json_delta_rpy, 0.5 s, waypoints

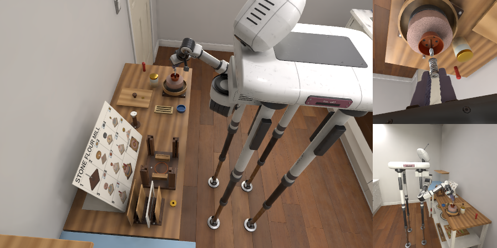R 494 -418 196, 31 -40 -87, 78 62 -1, 16. Base. Camera 387 745 1073, 1 -63 -77, -100 -8 5

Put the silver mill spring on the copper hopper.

{"arm": {"position": {"x": -0.5, "y": 1.1, "z": -11.2}, "rotation": {"roll": 0.0, "pitch": -0.1, "yaw": 0.0}, "grip": 0.00}, "base": {"forward": -0.1, "left": -0.3, "turn_left": 0.0}}
